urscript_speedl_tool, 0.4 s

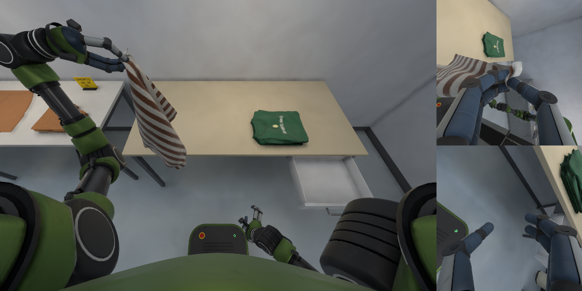R 169 861 127, 8 71 70, 56 -61 56, 52, tips 0 -35 145, 12 34 147, -12 34 146. L -277 244 453, 83 47 29, 53 -82 -20, 0, tips 0 5 142, 12 -7 145, -12 -5 143. Base. Head 0 57. Camera 1714, 0 84 54, 100 0 0

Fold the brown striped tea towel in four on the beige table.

speedl(in_tool([0.000, 0.000, 0.000, 0.00, 0.00, 0.00]), a=5) # right
rq_move(149) # right
set_thumb([0.000, 0.000, 0.000]) # right
set_index([0.000, 0.000, 0.000]) # right
set_middle([0.000, 0.000, 0.000]) # right
speedl(in_tool([0.000, 0.000, 0.000, 0.00, 0.00, 0.00]), a=5) # left
rq_move(255) # left
set_thumb([0.000, 0.000, 0.000]) # left
set_index([0.000, 0.000, 0.000]) # left
set_middle([0.000, 0.000, 0.000]) # left
set_base([0.025, 0.253, -0.040])
set_head([0.00, 0.00])
